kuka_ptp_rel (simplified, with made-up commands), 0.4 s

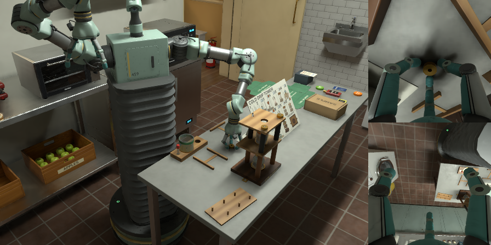R joints -29 134 68 100 -97 136 91, 363 -267 607, 0 0 -100, 0 100 0, 142, tips 0 -82 147, 71 41 147, -71 41 147. L joints 72 69 -121 109 -133 57 -48, 329 409 16, 0 0 -100, 9 -100 0, 41, tips 0 27 147, 25 -15 147, -25 -15 146. Torso joints 485. Base. Camera 1543 -372 1001, -80 33 -51, 38 92 -1

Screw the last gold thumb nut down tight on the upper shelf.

L: PTP_REL {A1 0.00, A2 0.04, A3 0.01, A4 -0.04, A5 0.06, A6 -0.03, A7 -0.09}
L: GRIP(27.3)
L: SET_thumb({thumb_x 0.0, thumb_y -6.4, thumb_z 0.0})
L: SET_index({index_x -4.5, index_y 2.3, index_z 0.0})
L: SET_middle({middle_x 4.6, middle_y 2.4, middle_z 0.0})
